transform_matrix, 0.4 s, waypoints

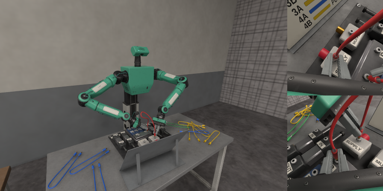R 492 -177 95, 51 71 -48, 81 -58 0, 13. L 593 -158 91, 26 -58 -77, -91 -41 -1, 13. Base. Camera 1347 -788 706, -79 54 -29, 56 83 1
right matrix: 0.280 0.813 0.511 0.492 0.393 -0.583 0.712 -0.177 0.876 0.002 -0.482 0.095; gripper: 0.013
left matrix: 0.310 -0.914 0.263 0.593 -0.710 -0.406 -0.576 -0.158 0.633 -0.008 -0.774 0.091; gripper: 0.013
base: 0.000 0.000 0.000

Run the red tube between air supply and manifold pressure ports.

right matrix: 0.276 0.811 0.516 0.492 0.386 -0.585 0.713 -0.177 0.880 0.002 -0.474 0.086; gripper: 0.000
left matrix: 0.310 -0.914 0.260 0.593 -0.710 -0.405 -0.576 -0.157 0.632 -0.006 -0.775 0.088; gripper: 0.000
